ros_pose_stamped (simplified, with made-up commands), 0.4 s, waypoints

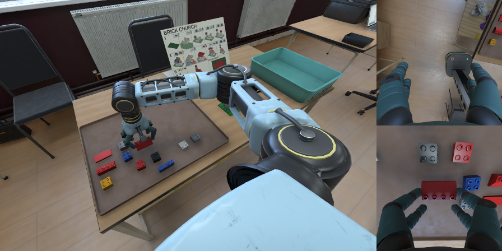R 488 -163 60, 9 -2 -100, 22 98 0, 60, tips 19 -38 131, 19 38 131, -19 32 130, -19 -33 131. L 397 339 314, 0 0 -100, 0 -100 0, 112, tips 19 66 131, 19 -66 131, -19 -66 131, -19 66 131. Head -44 50. Camera 109 -53 556, 46 -45 -77, -70 -72 0
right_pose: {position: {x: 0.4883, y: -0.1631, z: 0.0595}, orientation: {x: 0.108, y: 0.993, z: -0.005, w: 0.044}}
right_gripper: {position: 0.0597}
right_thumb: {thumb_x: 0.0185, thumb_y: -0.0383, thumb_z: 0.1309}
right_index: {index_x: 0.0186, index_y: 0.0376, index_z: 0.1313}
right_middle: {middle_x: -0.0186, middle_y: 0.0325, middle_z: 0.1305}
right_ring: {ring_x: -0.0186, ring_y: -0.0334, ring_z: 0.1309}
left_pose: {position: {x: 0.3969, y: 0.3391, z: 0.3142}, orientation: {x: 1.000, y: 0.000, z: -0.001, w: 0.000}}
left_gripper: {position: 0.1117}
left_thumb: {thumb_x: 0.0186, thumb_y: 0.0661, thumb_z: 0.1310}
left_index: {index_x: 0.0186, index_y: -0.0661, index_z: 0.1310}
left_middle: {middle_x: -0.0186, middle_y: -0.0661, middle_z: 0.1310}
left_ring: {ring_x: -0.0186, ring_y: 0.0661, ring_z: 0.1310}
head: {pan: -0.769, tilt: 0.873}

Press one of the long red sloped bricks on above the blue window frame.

right_pose: {position: {x: 0.4759, y: -0.2173, z: 0.0716}, orientation: {x: 0.108, y: 0.993, z: -0.005, w: 0.044}}
right_gripper: {position: 0.0413}
right_thumb: {thumb_x: 0.0185, thumb_y: 0.0005, thumb_z: 0.1181}
right_index: {index_x: 0.0186, index_y: -0.0168, index_z: 0.1055}
right_middle: {middle_x: -0.0186, middle_y: -0.0126, middle_z: 0.1116}
right_ring: {ring_x: -0.0186, ring_y: 0.0118, ring_z: 0.1110}
left_pose: {position: {x: 0.3970, y: 0.3392, z: 0.3141}, orientation: {x: 1.000, y: 0.000, z: -0.001, w: 0.001}}
